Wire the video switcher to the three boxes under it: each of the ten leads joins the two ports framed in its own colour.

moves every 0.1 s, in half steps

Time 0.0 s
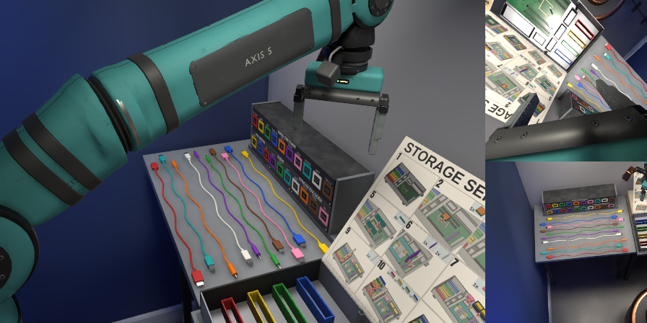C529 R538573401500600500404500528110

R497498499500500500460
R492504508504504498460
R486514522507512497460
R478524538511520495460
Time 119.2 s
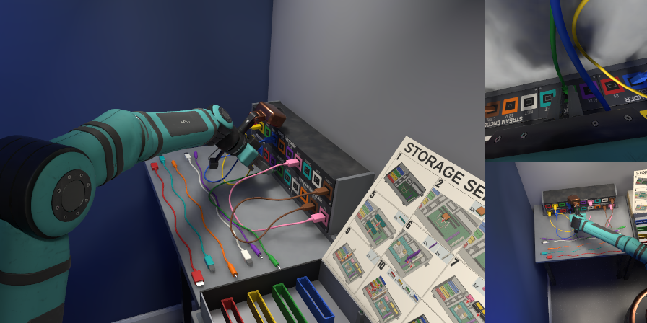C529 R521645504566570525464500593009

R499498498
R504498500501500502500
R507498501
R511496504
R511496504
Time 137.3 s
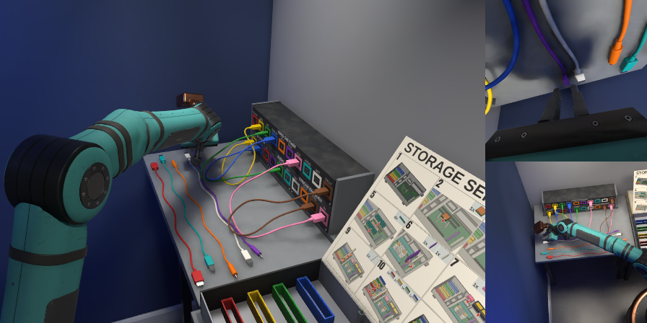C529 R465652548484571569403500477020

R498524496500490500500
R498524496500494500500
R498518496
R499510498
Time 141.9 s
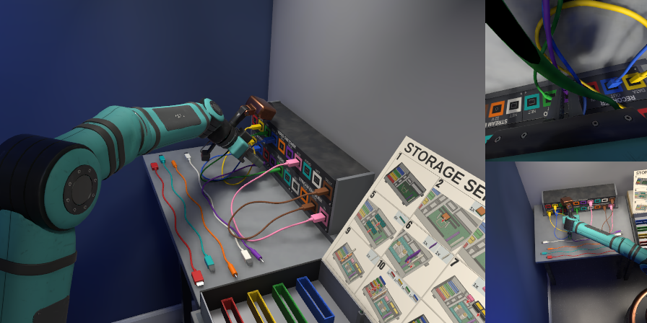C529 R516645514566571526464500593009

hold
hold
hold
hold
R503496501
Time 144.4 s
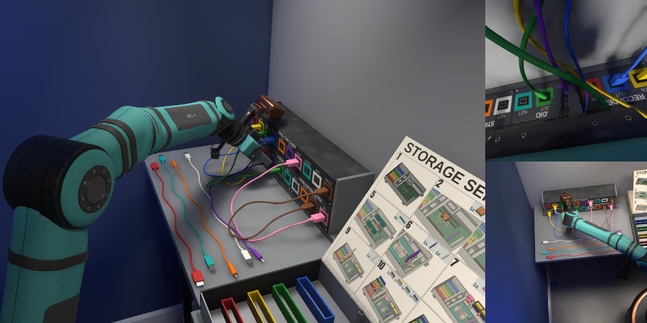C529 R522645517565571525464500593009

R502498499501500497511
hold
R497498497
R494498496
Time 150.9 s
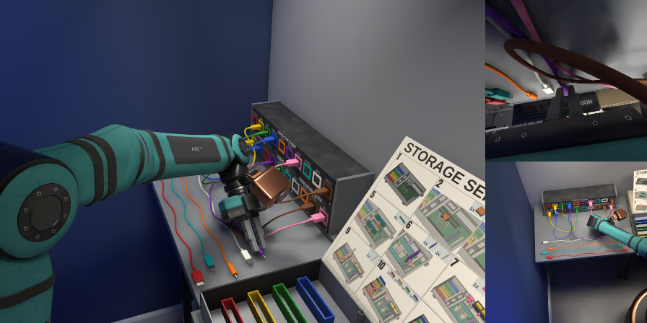C529 R512654429532571437589500546009

R464412492502468499500
R443418495502460499500
R428434506502454499500
R421450520499454498500
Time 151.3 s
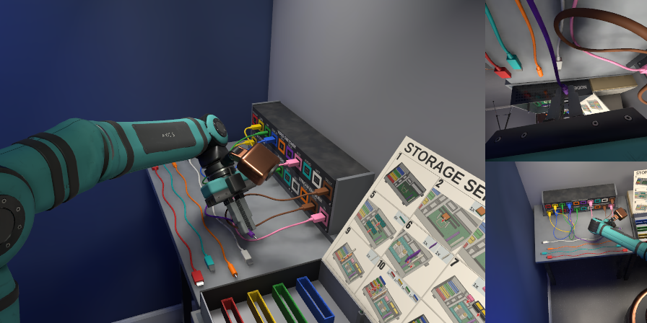C529 R504639429546571447576500565009

R421462535500454500500
R426470546500452500500
R437474554500452500500
R453474562500452500500
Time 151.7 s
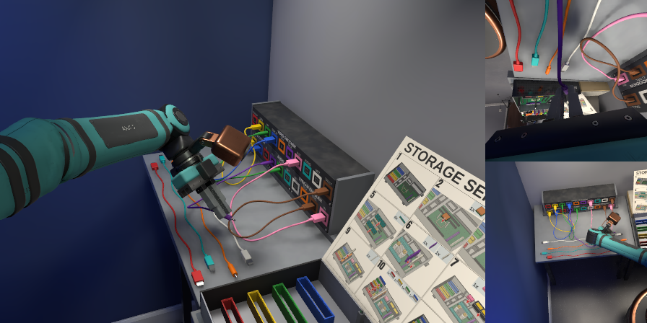C529 R491633436559570461555500584009

R473474571501454502500
R495474577501454502500
R514472581503452501500
R532472586502452499500
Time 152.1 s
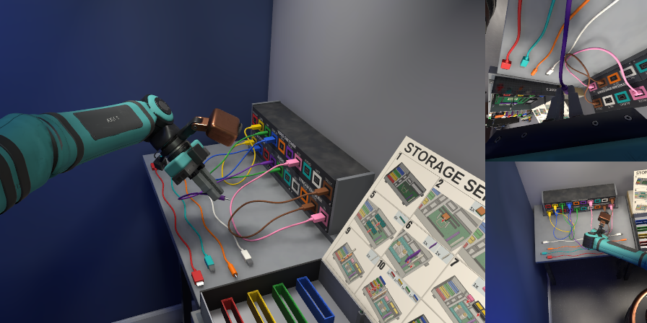C529 R489630447566571476533501594009

R544470590502452499500
R552472593502452499500
R557470593502452499500
R559470594502452499500
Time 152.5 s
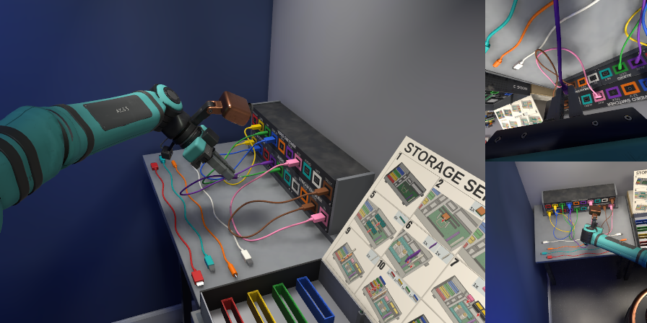C529 R497625465570571498502501600009

R562470595502452499500
R562474595502452499500
R568486588502456499500
R572502577504466498500
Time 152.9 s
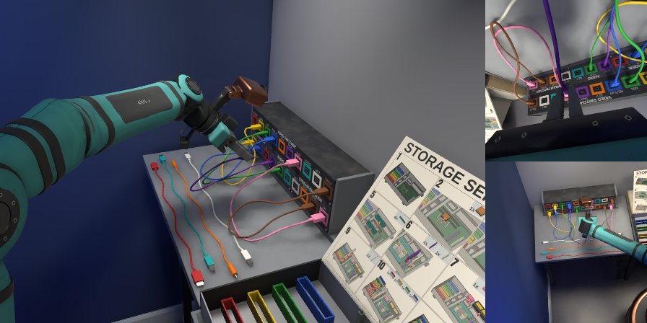C529 R507621481568571518474501597009

R576518562504476498500
R578532546
R571530532
R560520521
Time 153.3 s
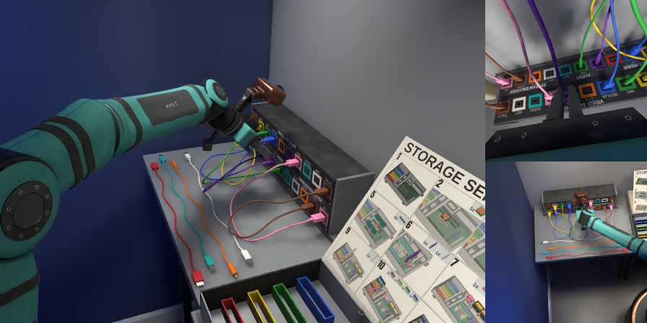C529 R520625491566571525464500593009

R541506513
R522498505500500500500
hold
hold
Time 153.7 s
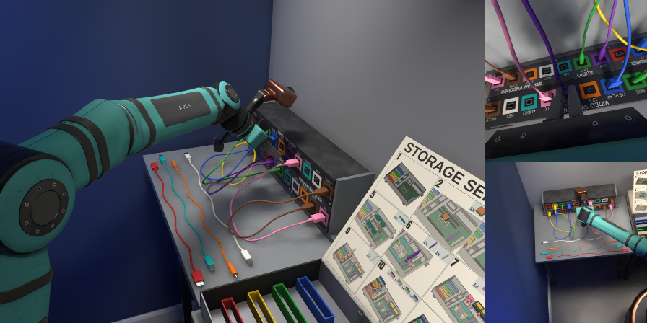C529 R525626493566571526464500593009

hold
hold
R503498501
R506498504
R509500505
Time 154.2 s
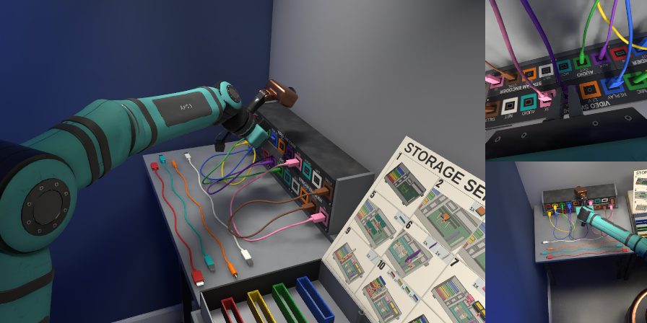C529 R526627493566571525464500593009

R511498504
R511496504
R512496503
R512496503
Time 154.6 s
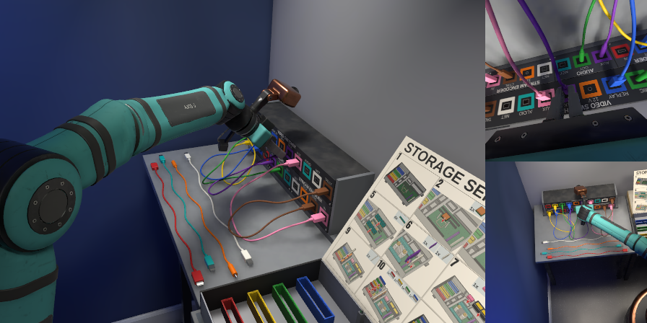C529 R528627494566571525464500593009

R512498503
R513498505
R515498504
R516498506
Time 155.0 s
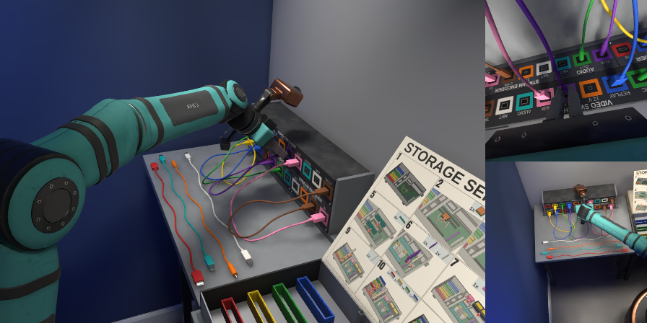C529 R529626495565572525464500593009

R518500507
R521500508
R524500509503500497500
R497500497502500499500
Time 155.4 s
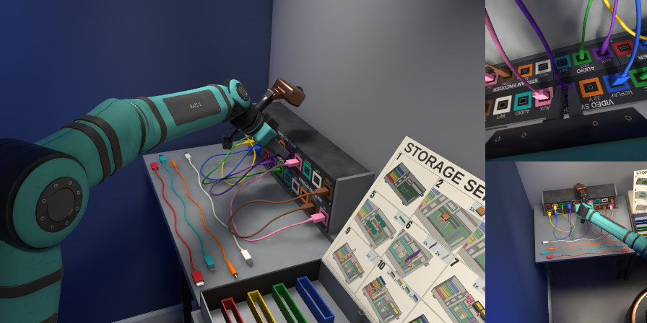C529 R531626495565572524465500594009

hold
hold
R496498495
hold
hold
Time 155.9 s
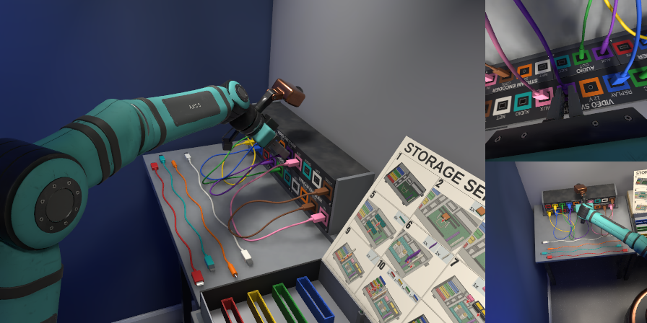C529 R531627495566571525464500593009

R496500495500500500514
R494500496
R491498495
R489494496
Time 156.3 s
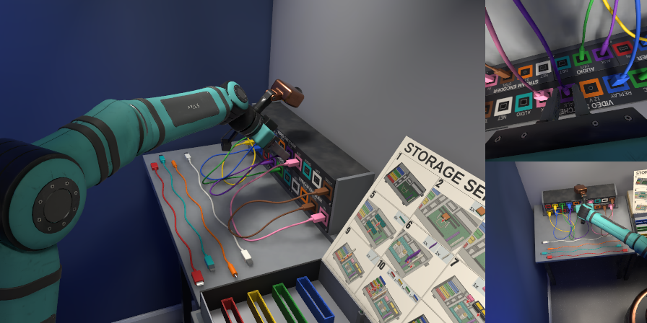C529 R530627495566571526464500593023

R484486494
R478474490
R470460483500502500500
R465450476500506500500
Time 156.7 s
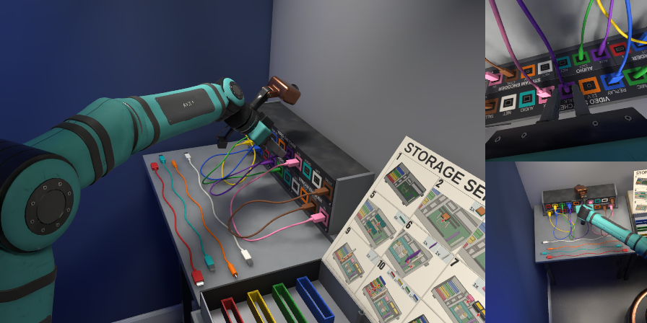C529 R527624493566571525464500593023

R463454462500514500500
R467466447499524498500
R472482432500536500500
R477494423500542500500
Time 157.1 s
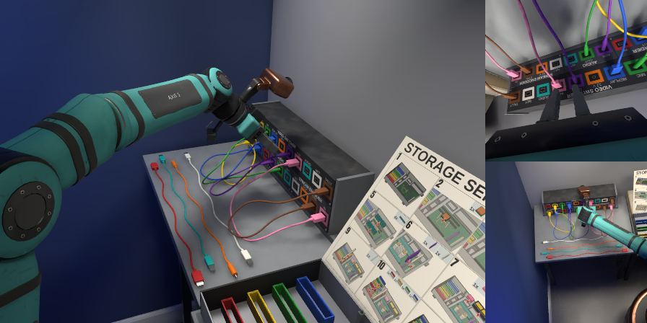C529 R521618485568571517476500597023

R479500419500546500500
R482502416499546498500
R482504416498548501500
R482506416498548501500
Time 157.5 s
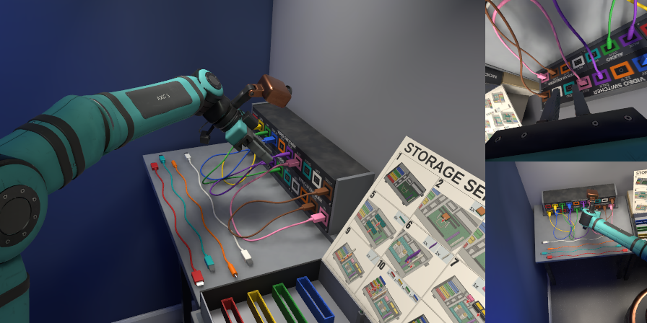C529 R518618473571571501499499600023

R482506416498548501500
R482504416500548500500
R482504416500548500500
R482504416500548500500
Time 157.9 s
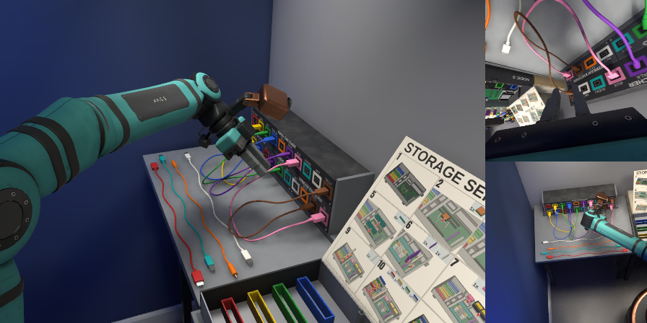C529 R515619458567571480530499595023

R482504416498548501500
R480506417498548501500
R480506417498548501500
R480506417498548501500
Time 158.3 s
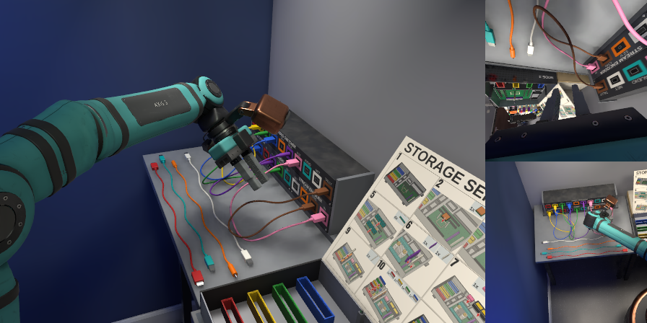C529 R512621444559571462555499583023

R480508417498548501500
R479514419498548501500
R480524426498548501500
R479536433498548501500
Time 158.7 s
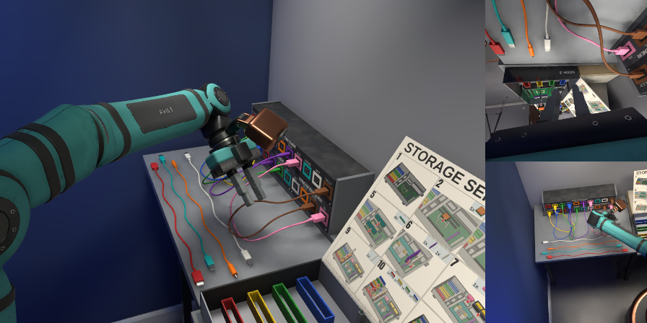C529 R509623431548571448574499567023

R480560450498546501500
R481584467500542500500
R484598489500532500500
R487598506500524500500
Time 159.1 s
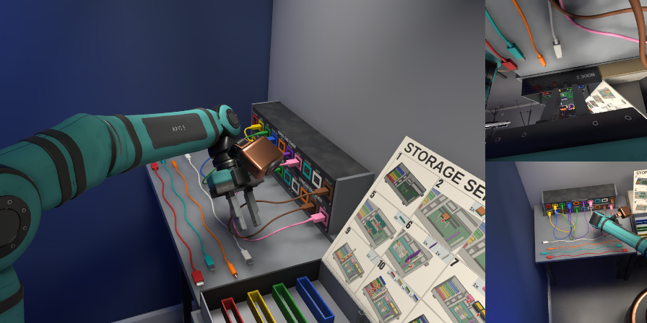C529 R506636424532571437590499544023

R490584513498516501500
R491564510500510500500
R494538507501506502500
hold
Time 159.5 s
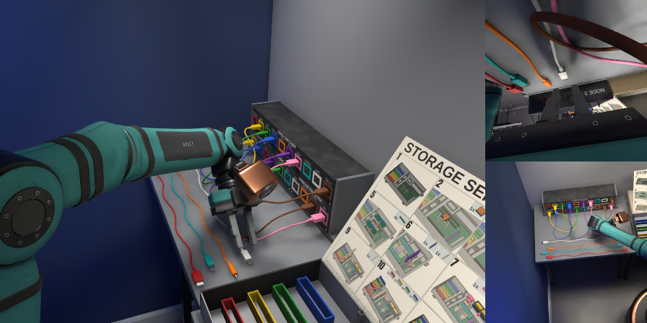C529 R505648426527571434593500537023

hold
R499498498500500500500
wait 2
R497508499
R498518501
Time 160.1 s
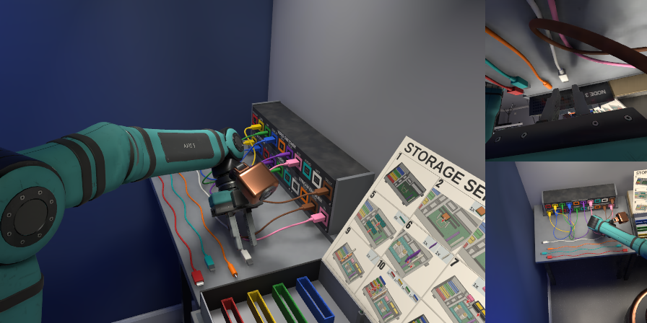C529 R505649426526571434593500537023

R498528501
R500532500
R499528498
R499522498
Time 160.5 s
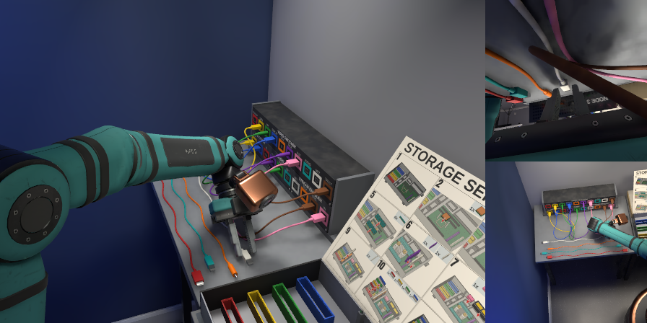C529 R505655426526571434593500537023

hold
R497504499
hold
hold
R497500499500500500477
